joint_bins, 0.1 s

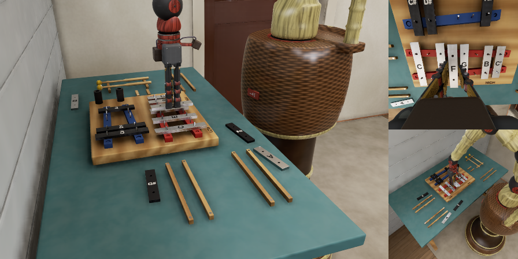R joints 0 16 41 96 0 27 15, 529 0 96, 0 0 -100, -25 -97 0, 24. Torso joints 270. Base. Camera 968 864 488, -46 -76 -46, -85 52 -1

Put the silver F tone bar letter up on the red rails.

128 127 129 129 129 125 129 30 128 128 128 128
